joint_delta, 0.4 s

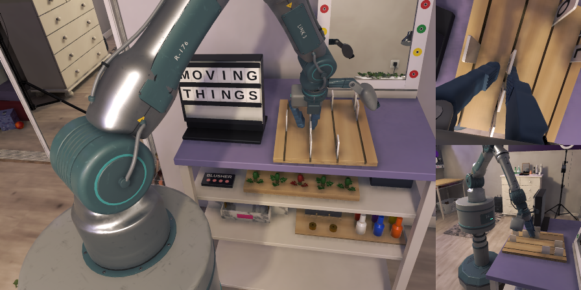R joints 10 46 100 37 21 109, 662 -61 42, 31 16 -94, 45 -89 -1, 18. Torso joints 162. Camera -179 -437 638, 60 54 -58, 61 -79 -11

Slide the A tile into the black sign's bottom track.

R502500503516497482485
